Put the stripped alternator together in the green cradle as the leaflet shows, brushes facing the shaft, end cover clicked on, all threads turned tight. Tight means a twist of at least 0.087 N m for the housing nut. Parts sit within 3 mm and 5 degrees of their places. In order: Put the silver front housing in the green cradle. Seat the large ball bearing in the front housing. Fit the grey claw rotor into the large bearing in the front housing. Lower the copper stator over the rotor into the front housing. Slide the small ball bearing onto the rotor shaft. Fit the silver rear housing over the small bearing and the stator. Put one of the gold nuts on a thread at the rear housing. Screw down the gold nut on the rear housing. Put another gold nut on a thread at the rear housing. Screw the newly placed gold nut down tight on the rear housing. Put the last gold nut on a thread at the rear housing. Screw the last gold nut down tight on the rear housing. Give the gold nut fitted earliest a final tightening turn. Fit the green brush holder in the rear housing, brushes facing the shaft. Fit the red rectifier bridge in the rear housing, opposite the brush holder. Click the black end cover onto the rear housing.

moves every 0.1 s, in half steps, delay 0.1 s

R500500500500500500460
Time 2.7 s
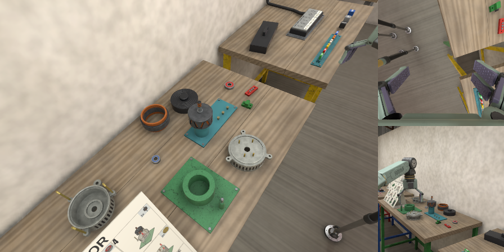C553 R624616381491600502447494584120e709591359

R487496486498502505460e496508511
R465490464496508511460e493506512
R446484442494512516460e488498512
R435480429492512521460e485496514
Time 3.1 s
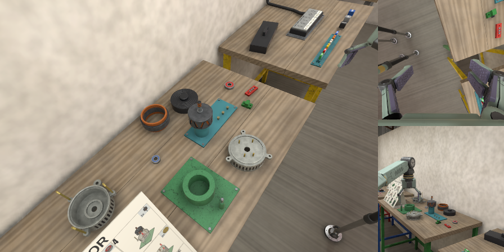C553 R620614376486599501450493587105e709592360

R430478423491514524460e485492511
R427478422490514525460e478502524
R427476422490514525460e472502529
R425476421490514525460e470494525
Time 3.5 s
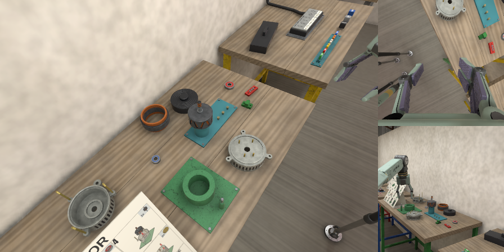C553 R605610360470596497461490591069e705591363

R427476422490516525468e464496531
R426478420490516525500e452504543
R428478423490514525500e446500541
R428478423490514525500e437496544
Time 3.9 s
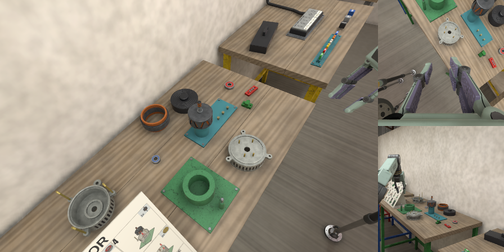C553 R591605346456590496471491595037e697590370

R427476422491514527500e425492542
R425476421491514527500e420484536
R425476421490514525500e408480530
R426474420490514525500e398478527
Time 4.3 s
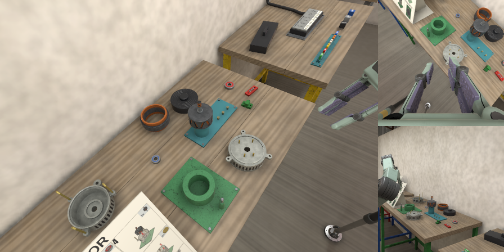C553 R574600328439579496484493599032e682587378

R427476422491514527500e390476519
R428476423492516526500e385470510
R438480434492512521500e396474501
R451484448493510517500e416482496
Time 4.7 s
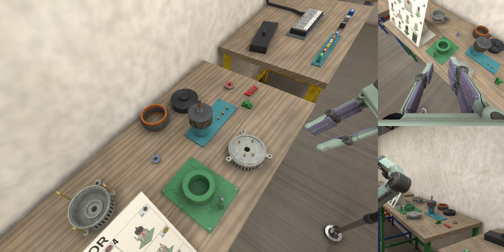C553 R560595312427568499496497600032e660581382

R470488470494506512500e449490495
R488494488e479498499
Re496502502
R500500500501500502500
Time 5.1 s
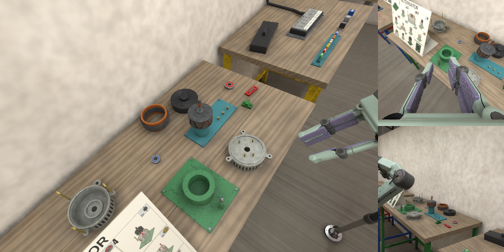C553 R554593306423563499499500600032e648578381

hold
hold
B501502499
B503506498
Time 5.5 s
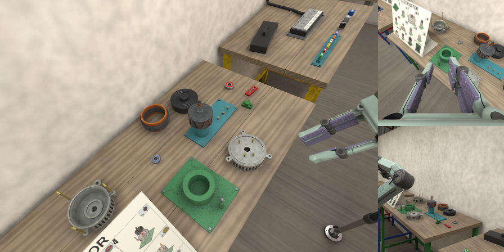C553 R554593306422563500500500600032e648578381

B507511495
B511517493
B515523490
B518528488
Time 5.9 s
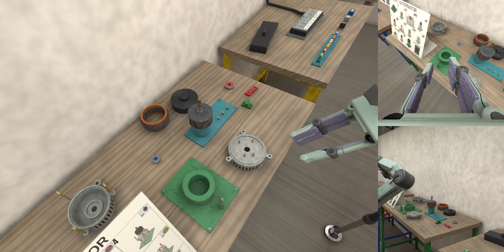C553 R549593306422563501501500600032e645578380

B521532487
B523536485
B525539483
B526541482
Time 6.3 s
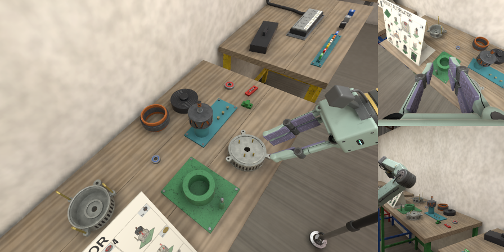C553 R535593307422563504505500600032e634578377

B528543482
B528543482
B528543482
B527542482
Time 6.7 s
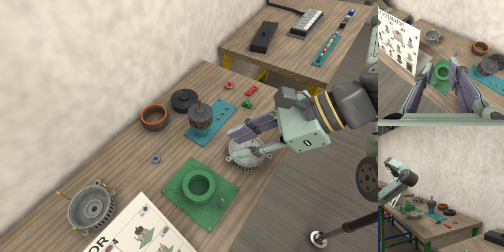C553 R519593309423563507510500600032e619578374

B526540483
B524538484
R501500502 B522534486
B520530487
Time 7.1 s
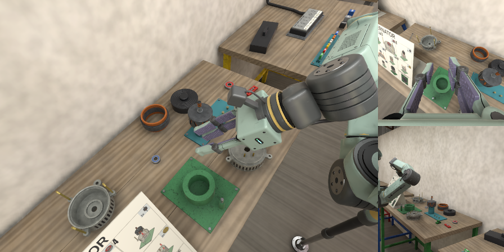C553 R500593313423563512515500599032e605578372

B517526489
B513521491
B510517493
B506511495
